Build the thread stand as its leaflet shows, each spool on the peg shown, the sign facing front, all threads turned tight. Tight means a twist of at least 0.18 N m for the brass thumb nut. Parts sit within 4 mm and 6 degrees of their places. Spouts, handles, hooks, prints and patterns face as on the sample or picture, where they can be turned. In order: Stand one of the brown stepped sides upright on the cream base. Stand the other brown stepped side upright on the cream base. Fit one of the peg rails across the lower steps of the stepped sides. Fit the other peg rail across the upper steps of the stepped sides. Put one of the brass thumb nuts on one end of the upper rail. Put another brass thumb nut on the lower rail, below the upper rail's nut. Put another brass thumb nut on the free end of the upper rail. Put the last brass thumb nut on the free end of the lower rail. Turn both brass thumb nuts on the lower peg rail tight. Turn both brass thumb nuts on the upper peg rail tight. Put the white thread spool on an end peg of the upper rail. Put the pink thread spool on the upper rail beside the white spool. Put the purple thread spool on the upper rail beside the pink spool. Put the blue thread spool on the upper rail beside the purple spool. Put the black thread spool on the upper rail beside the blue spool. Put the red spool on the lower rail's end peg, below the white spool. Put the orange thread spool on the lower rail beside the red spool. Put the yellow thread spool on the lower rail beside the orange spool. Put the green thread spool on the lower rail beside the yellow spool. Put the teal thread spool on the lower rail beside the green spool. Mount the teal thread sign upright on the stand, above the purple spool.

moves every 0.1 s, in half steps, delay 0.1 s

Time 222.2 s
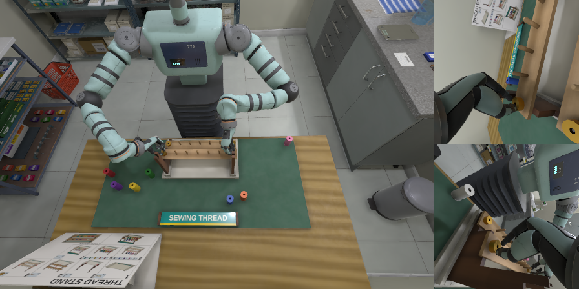C561 R428690347542590490535495594001t513529605i513549605m505537562e359649386 L504690346537591481534505594002t510471604i513451606m505463562e566662404

R501506507500544503500 L503510509500542497500t503499500
R503508509500580503500 L507510507503574497500t505499501
R504508507500602503500i500502501 L507510504501596499500t506501501
R504508504499608501500 L508510503500602500500t507502501
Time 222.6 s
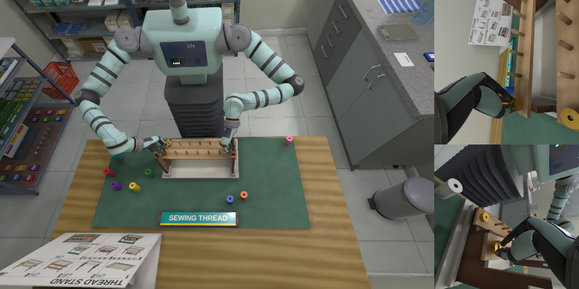C561 R428691348533591474569496573001t512528605i514547604m505537562e353651391 L504691347529591469566504575000t509470604i513451606m505463562e572658408

R503508503499608501500i499504502 L511512500501600501500t508502501
R504508502500600500500 L511510495501594501500t509502501
R507510502500592497500e493520518 L513510490501586501500t510502501e503480497
R508510500500594497500i500504501e520564512 L512510489501588501500t510502501e488528487
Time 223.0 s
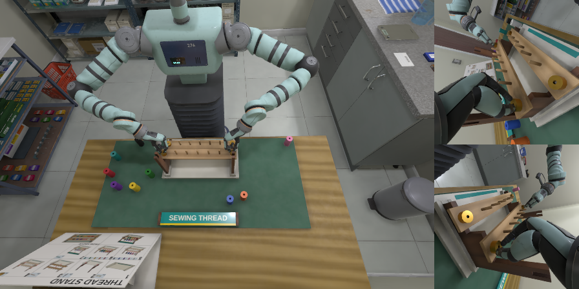C561 R428690348504590457600497503001t513529605i513548605m505537562e342650401 L505691348502590457599503512000t510469604i513450606m505463562e581641414

R510510496501606499500e551584496 L507510490503600503500t509503501
R509510492501614499500e578582478 L504510490501608504500t509504502
R507510490499614499500e601576470 L502510490501608504500
R506506492499604499500i499504501e611572474 L502510490503596503500t508505502
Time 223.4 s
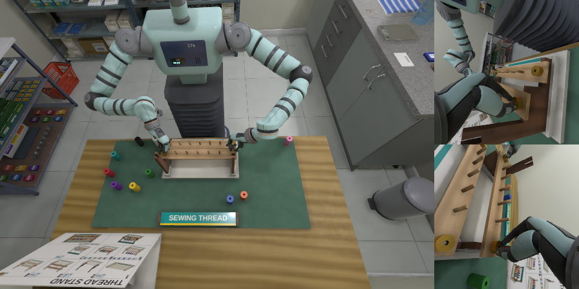C561 R429690348473590467572496430001t513529605i513549605m505537562e352665399 L506690347472590468581504441000t512469604i513450606m505463562e576646407

R503502492499582499500i499505501 L499506490501578501500t508505501
R502498496499544499500 L494502494501544501500
R499492501500494500500i499506501 L494496500501494501500t507507502
R497488506500450500500i499506501 L496494504500452500500t504508502
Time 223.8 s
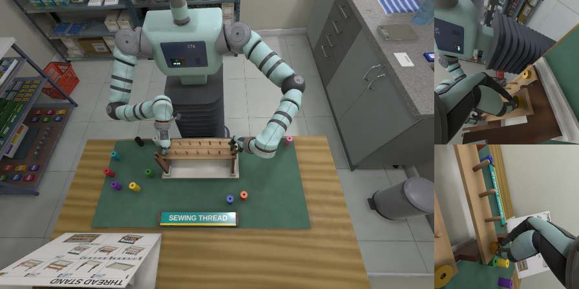C561 R429690347461590482533496406002t513529605i513550606m505537562e371677396 L506690346461590483549505413000t516468604i513450606m505463562e566646395

R496490507499416499500i500499500 L496496507501422499500
R496496510501394499500 L496498510500404500500t500506501
R493496510501384499500 L494498508500394500500t499501500
R490494507500388497500i500498499 L494498506499396501500t496498500
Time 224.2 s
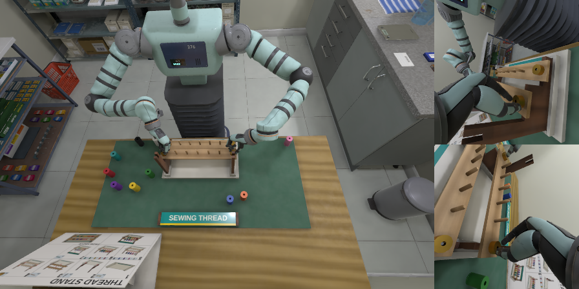C561 R429690348479591463585498447002t513529605i513551606m505537562e352665399 L506690347480591464591504458006t518476606i513450606m505463562e576646407

R490494501500400494500 L493496504499406501500t495496499
R492494497502408496500e486462497 L491496503499416501500t496496499e508494512
R492494494500406497500e512488480 L490498501499414501500t497497499e489556505
R494496497500398497500 L493498498499406501500e470590492
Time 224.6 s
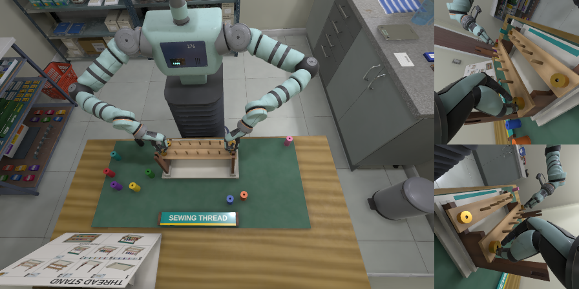C561 R428690348511591460598497520001t513529605i513549605m505537562e342652402 L505690347508591459596503527003t514472605i513450606m505463562e581641414

R499494499501392499500 L497496494499398501500
R497494497501390499500 L497496494497396500500
R497500497501404499500 L496500496497408497500
R499508499500424500500 L496504496497428497500
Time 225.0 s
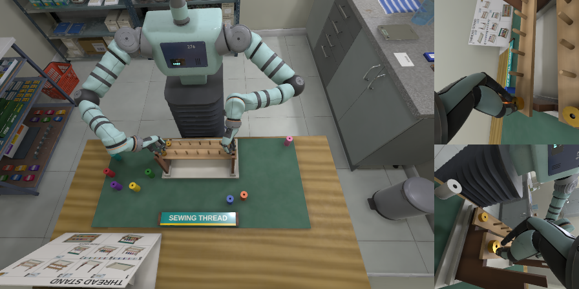C561 R428689347538590481554495584001t513529605i513549605m505537562e353651391 L505690346533591475552505585002t512471605i513450606m505463562e572659408

R499510501499466501500 L499508501499468499500
R501508504500518503500 L501510504500516497500t503499500
R503506509500560503500 L504510507501556499500t505499500
R503508509500592503500i500501501 L508512506501584499500
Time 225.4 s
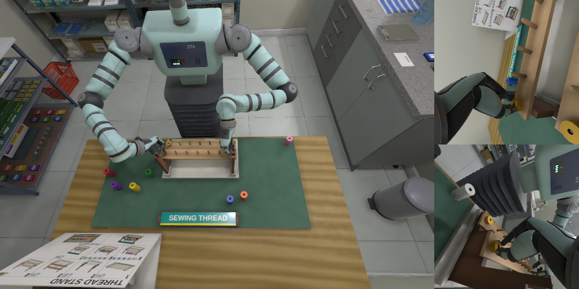C561 R428691347540590485545495589001t513529605i513548605m505537562e359650387 L504691347536591477544505590001t508471604i513450606m505463562e565664404

R503508506500606503500 L508512503501600499500t507500501
R503508503500608500500 L510510502503604500500t508501501
R506510500500604500500i499503501 L511510497501598501500t509501501
R507510502500598500500 L513510493500590503500t510501501e514454506
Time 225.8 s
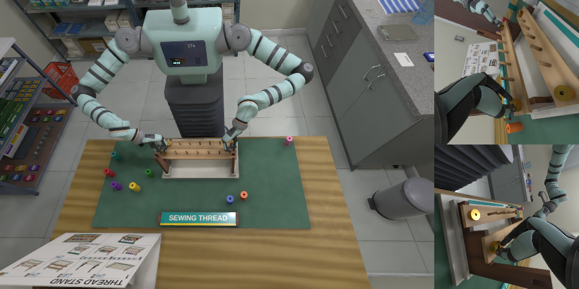C561 R428690348516591461595497531001t513529605i513548605m505537562e345653399 L504691348513591460593503537001t508470604i513450606m505463562e579648413

R507510502500594497500i500503501e505542520 L512510489501588501500t511501501e494504494
R508510500500602497500e537580509 L509510489501596501500e477538475
R509510495500614500500i500504501e565584487 L506510489503606503500t510502500i500500499
R507510490499616499500e593578472 L503510489503608506500t509503501
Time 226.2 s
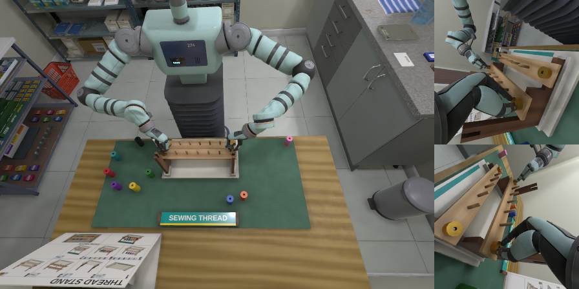C561 R429691348485590460590496457001t513529605i513549605m505537562e346660403 L506691348484591461595503468000t511469604i513450606m505463562e580645412

R506508489499612499500e612576473 L503510489503604506500t509503501
R503504492499592499500e612568484 L499508490501588501500
R502500496499566499500i499504501e592554498 L497504491500564500500i500500501
R500494500499520499500 L494500497501518501500t507504501
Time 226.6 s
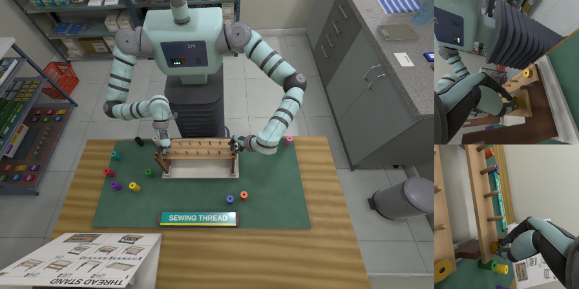C561 R429691347462590480537495407001t513529605i514548605m505537562e368676397 L506690347462590481552504415000t515469604i513450605m505463562e568647397

R498488504499470499500i499505502 L494494503503472500500t506506501
R496488507500430500500i500503501 L496496507501434499500t503506502
R494494508501404499500i500499500 L497496508500410500500
R494496511501388499500i501497499 L497496508499398501500t499502501
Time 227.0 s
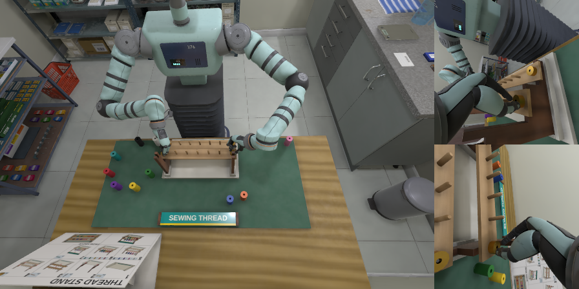C561 R429690347469590471563497423003t513529605i513553606m505537562e362672397 L505690346470591472574504433003t519473605i513450606m505463562e571647400

R493494510500384497500 L494498506499392501500t498500500
R491492503502392496500e443436518 L494498503499398501500t497499499
R490494498502402496500e474456502 L493498501499408501500t497498499
R492496494500402497500 L489498503499412501500t496498499e498530510
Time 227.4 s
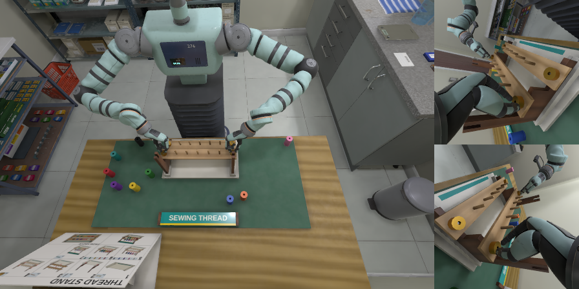C561 R428690348500591458600498495002t513529605i514550606m505537562e344657403 L506690347499591458600503505004t516473605i513450606m505463562e581643413

R493496496500396497500 L490498501499406501500e476586501
R496494498502392496500 L496496496499396501500t498498500e455594479
R497494497503390497500 L497494494497394500500t499497500
R497496497501396499500 L497494494497402500500
